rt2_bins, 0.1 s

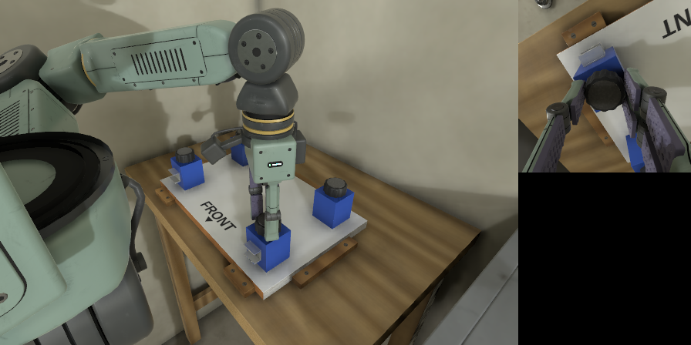R 494 10 100, 0 0 -100, 65 76 0, 38. Base. Camera 214 -207 410, 65 54 -54, 63 -78 -2

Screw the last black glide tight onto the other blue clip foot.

0 128 128 128 128 128 127 193 128 128 128
